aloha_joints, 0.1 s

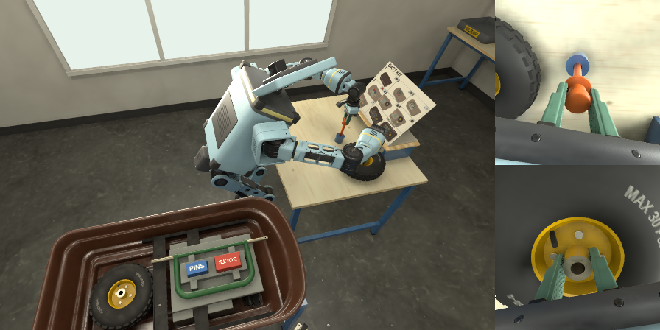R joints 120 30 -97 71 91 -82 -1, 628 -216 65, -1 0 -100, -67 74 1, 32. L joints 130 4 -97 62 100 -88 47, 601 2 167, 0 -1 -100, 18 98 -1, 28. Torso joints 326. Base. Camera -228 -1058 1227, 14 62 -77, 98 -22 0
[2.274, 0.076, -1.687, 1.090, 1.743, -1.530, 0.823, 0.26, 2.087, 0.526, -1.688, 1.242, 1.582, -1.428, -0.018, 0.30, 0.326, 0.000, 0.000, 0.000]

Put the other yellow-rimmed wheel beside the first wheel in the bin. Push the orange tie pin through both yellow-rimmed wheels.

[2.315, 0.071, -1.652, 1.071, 1.762, -1.587, 0.814, 0.00, 2.147, 0.555, -1.653, 1.333, 1.603, -1.497, 0.041, 0.00, 0.326, 0.000, 0.000, 0.000]
